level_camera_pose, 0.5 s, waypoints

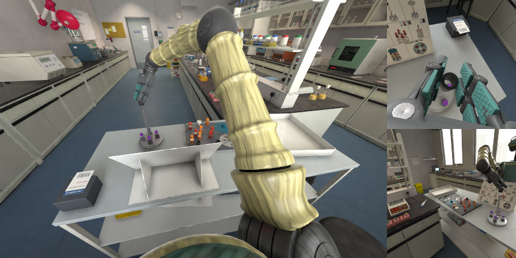R -301 282 683, -32 72 -61, -89 0 46, 27. Base. Head -37 36. Camera 607, 0 59 81, 100 0 0
R425571421468572439411500546027 B500500500 E500500

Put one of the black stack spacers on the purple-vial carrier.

R425611421468572438411500546016
